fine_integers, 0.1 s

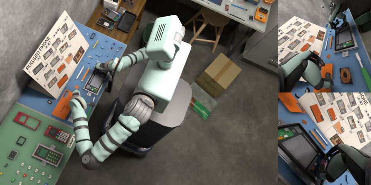R 342 -39 828, 0 -9 -100, 100 1 0, 7, tips 15 25 90, 15 52 92, 5 37 55. L 374 196 863, -1 0 -100, -65 76 0, 14, tips 14 -21 91, 14 -58 92, 5 -36 62. Base. Camera 80 625 2297, -1 -40 -92, -91 -38 17
34185,-3929,82788,21676,21804,-916,729,1455,2456,9038,1501,5171,9203,536,3719,5479,37393,19573,86303,10796,-29444,-24,1382,1439,-2064,9068,1443,-5779,9191,527,-3632,6223,0,0,0

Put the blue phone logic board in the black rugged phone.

34182,-3831,82655,21682,21803,-748,0,1448,2779,8846,1585,4659,8978,538,3729,5480,37392,19579,86303,10796,-29442,-31,1368,1446,-2078,9067,1445,-5786,9187,530,-3646,6170,-2,0,3
